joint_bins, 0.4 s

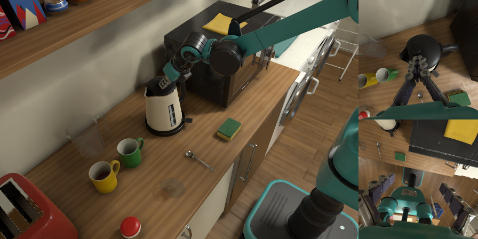R joints -19 11 81 0 90 19, 497 -16 485, 0 0 -100, 0 -100 0, 116. L joints 13 28 126 12 57 -22, 697 288 250, 57 -5 -82, -9 -100 0, 0. Torso joints 297. Camera 180 809 846, 45 -51 -74, -78 -62 -4

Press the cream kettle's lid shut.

128 128 128 128 128 128 255 128 131 134 128 128 128 0 128
